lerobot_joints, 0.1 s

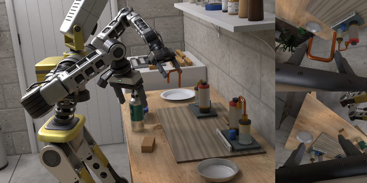R joints 97 90 -67 115 -67 100 -28, 338 -355 345, 17 28 -94, -87 50 0, 88. L joints -43 135 52 123 94 -29 -150, 450 69 330, 48 -54 -69, 75 66 0, 73. Torso joints 385. Base. Camera 559 -1604 772, -15 94 -29, 99 14 -8
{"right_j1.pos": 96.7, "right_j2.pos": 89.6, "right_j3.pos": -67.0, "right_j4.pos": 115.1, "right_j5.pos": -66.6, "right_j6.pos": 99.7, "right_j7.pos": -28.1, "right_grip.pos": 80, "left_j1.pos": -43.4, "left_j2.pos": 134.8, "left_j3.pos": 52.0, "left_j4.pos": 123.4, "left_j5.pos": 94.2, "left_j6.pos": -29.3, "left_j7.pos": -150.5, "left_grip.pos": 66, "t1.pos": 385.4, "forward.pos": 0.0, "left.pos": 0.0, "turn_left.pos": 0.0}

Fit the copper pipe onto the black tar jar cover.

{"right_j1.pos": 96.7, "right_j2.pos": 89.6, "right_j3.pos": -67.0, "right_j4.pos": 115.1, "right_j5.pos": -66.6, "right_j6.pos": 99.7, "right_j7.pos": -28.1, "right_grip.pos": 80, "left_j1.pos": -40.6, "left_j2.pos": 129.5, "left_j3.pos": 46.7, "left_j4.pos": 124.6, "left_j5.pos": 87.5, "left_j6.pos": -30.4, "left_j7.pos": -144.7, "left_grip.pos": 59, "t1.pos": 385.4, "forward.pos": 0.0, "left.pos": 0.0, "turn_left.pos": 0.0}
